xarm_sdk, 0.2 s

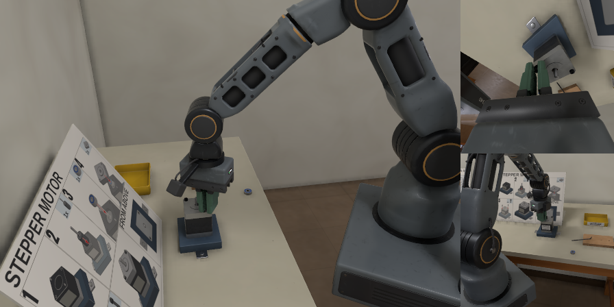R 451 168 102, 0 0 -100, 99 10 0, 7. Base. Camera 138 733 560, 37 -80 -47, -91 -42 -1
arm.set_servo_cartesian([451.1, 168.4, 102.2, -180.0, -0.1, 95.8])
arm.set_gripper_position(64)
base.move(0.0, 0.0, 0.0)

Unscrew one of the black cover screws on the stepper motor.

arm.set_servo_cartesian([450.9, 168.6, 102.1, -180.0, -0.1, 124.8])
arm.set_gripper_position(1)
